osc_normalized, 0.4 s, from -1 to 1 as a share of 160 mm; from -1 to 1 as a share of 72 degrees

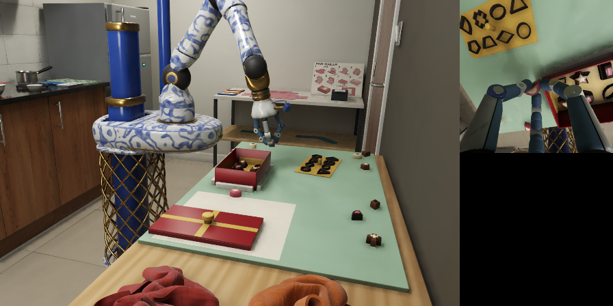R 464 -138 104, 23 12 -97, -77 -58 -25, 17, tips 0 -17 147, 14 8 146, -14 8 146. Base. Camera 670 -1344 424, -27 92 -29, 96 28 2

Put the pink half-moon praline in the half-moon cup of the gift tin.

[-0.195, -0.210, -0.166, 0.009, -0.013, -0.141, 0.97, 0.000, 0.000, 0.000, 0.000, 0.000, 0.000, 0.000, 0.000, 0.000, 0.000, 0.000, 0.000]
